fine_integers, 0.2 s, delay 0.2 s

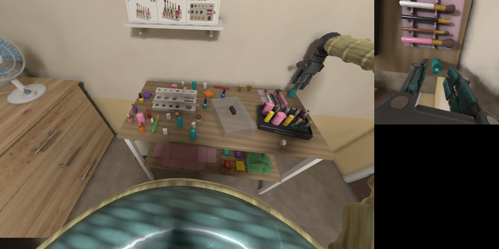R 961 -536 99, 1 0 -100, 99 -11 1, 46. Camera 125 13 582, 63 11 -77, 18 -98 0
96143,-53631,9894,23379,20876,28,4553

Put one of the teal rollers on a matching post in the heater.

96225,-53774,6822,23385,20879,21,4554
